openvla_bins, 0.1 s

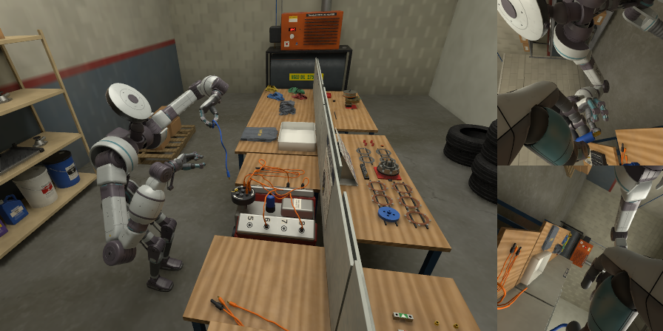R -251 -29 1443, 94 -11 32, -33 -48 81, 40, tips 25 18 142, 24 102 147, 8 55 108. L -207 -243 1525, 35 90 -27, 91 -25 33, 8, tips 22 -44 153, 34 -73 155, 9 -72 154. Base. Camera 1148, -4 -85 -52

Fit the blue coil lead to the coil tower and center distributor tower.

128 128 128 128 128 128 229 127 123 127 130 131 128 129 142 132 128 128 128 128 128 128 0 128 128 128 128 128 128 128 128 128 128 128 128
